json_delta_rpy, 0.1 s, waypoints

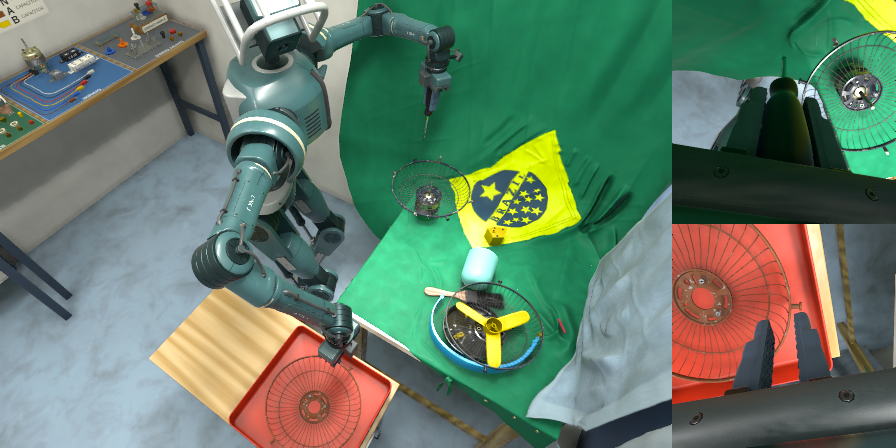R 251 -519 803, -1 1 -100, 48 88 1, 18. L 449 233 1047, 0 -1 -100, 45 -89 1, 29. Base. Camera 328 -888 1820, -11 61 -78, 99 14 -4

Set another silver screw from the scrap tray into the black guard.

{"right": {"position": {"x": -40.6, "y": -44.1, "z": -21.6}, "rotation": {"roll": -0.6, "pitch": 0.8, "yaw": -15.0}}, "left": {"position": {"x": -0.1, "y": 0.0, "z": 0.3}, "rotation": {"roll": 0.1, "pitch": 0.5, "yaw": 0.1}, "grip": 0.00}, "base": {"forward": 0.3, "left": -0.2, "turn_left": 0.0}}
